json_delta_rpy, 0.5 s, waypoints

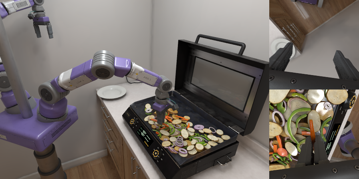R 202 -684 192, 0 0 -100, -93 37 0, 9. L 377 173 572, 0 0 -100, 0 100 0, 94. Camera -578 -831 780, 84 32 -45, 35 -94 -2

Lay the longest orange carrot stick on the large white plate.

{"right": {"position": {"x": 4.2, "y": 4.0, "z": 17.4}, "rotation": {"roll": 0.1, "pitch": 0.0, "yaw": 0.0}, "grip": 0.08}, "left": {"position": {"x": 0.1, "y": 0.0, "z": 0.0}}}
